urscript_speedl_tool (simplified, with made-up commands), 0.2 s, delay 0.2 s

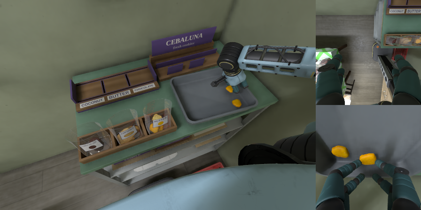R 347 503 429, 50 85 18, -34 0 94, 28, tips 18 -22 131, 19 22 131, -19 17 130, -19 -16 130. L -395 192 81, 0 100 0, 94 0 34, 112, tips 19 66 131, 19 -66 131, -19 -66 131, -19 66 131. Base. Head -20 57. Camera 1413, 0 84 54, 100 0 0

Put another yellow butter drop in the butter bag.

right: speedl(in_tool([-0.017, -0.001, -0.187, -0.09, 0.10, -0.35]), a=5)
right: rq_move(225)
right: set_thumb([0.000, 0.000, 0.000])
right: set_index([0.000, 0.000, 0.000])
right: set_middle([0.000, 0.000, 0.000])
right: set_ring([0.000, 0.000, 0.000])
left: speedl(in_tool([0.000, 0.000, 0.000, 0.00, 0.00, 0.00]), a=5)
left: rq_move(0)
left: set_thumb([0.000, 0.000, 0.000])
left: set_index([0.000, 0.000, 0.000])
left: set_middle([0.000, 0.000, 0.000])
left: set_ring([0.000, 0.000, 0.000])
set_base([0.000, 0.000, 0.00])
set_head([0.00, 0.00])
